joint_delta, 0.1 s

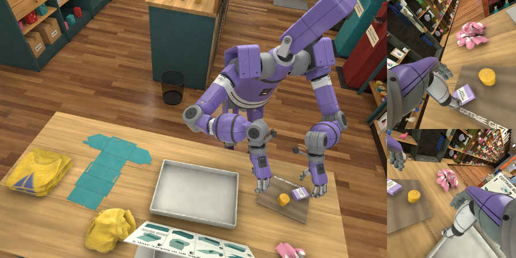R joints 63 53 -32 119 46 -89 41, 506 -239 156, 0 0 -100, 100 2 0, 65, tips 15 8 124, 21 88 126, 4 88 125, -12 88 122. L joints 76 13 -57 95 20 -96 60, 555 -8 98, 0 1 -100, -100 -7 0, 64, tips 15 -10 125, 21 -88 126, 4 -89 125, -12 -90 122. Torso joints 462. Base. Camera 890 -679 1042, -60 21 -77, 24 97 8

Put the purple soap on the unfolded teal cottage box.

R499501501501501500500501t500498500i500500500m500500500r500500500 L497501500501498503501507t500506500i500498500m500500500r500500500 B500500500
